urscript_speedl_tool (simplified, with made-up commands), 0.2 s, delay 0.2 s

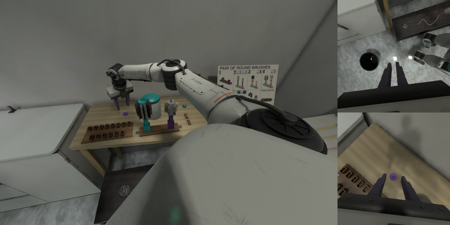R -294 449 596, -22 95 24, 75 0 67, 54. L -458 256 -105, -1 100 10, 100 0 4, 15. Base. Head -57 40. Camera 523, 0 65 76, 100 0 0

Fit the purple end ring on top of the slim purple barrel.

right: speedl(in_tool([0.000, 0.000, 0.000, 0.00, 0.00, 0.00]), a=5)
right: rq_move(148)
left: speedl(in_tool([0.000, 0.000, 0.000, 0.00, 0.00, 0.00]), a=5)
left: rq_move(224)
set_base([0.000, 0.000, 0.00])
set_head([0.00, 0.00])
